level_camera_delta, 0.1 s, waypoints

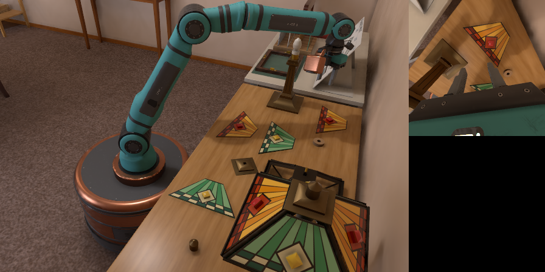R 517 620 1175, 0 100 0, 61 0 -79, 47. Base. Camera 809, 1 62 78, 100 -1 0

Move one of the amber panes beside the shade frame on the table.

R530560480500518500500 B500500500
